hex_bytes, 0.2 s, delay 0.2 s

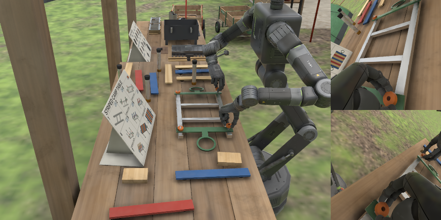R 291 850 1695, 0 100 0, 34 0 -94, 21, tips 14 27 125, 23 63 126, 6 63 126, -10 43 56, -22 42 51. L 290 850 1315, 1 100 0, 64 -1 -77, 21, tips 14 -28 124, 23 -64 125, 7 -64 126, -10 -43 57, -22 -41 52. Base. Camera 1717, -1 51 86, 100 1 0

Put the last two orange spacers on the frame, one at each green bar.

806804833800800800F04800800800800800800800800800800800800800800800803802836800800800F11800800800800800800800800800800800800800800800800800800
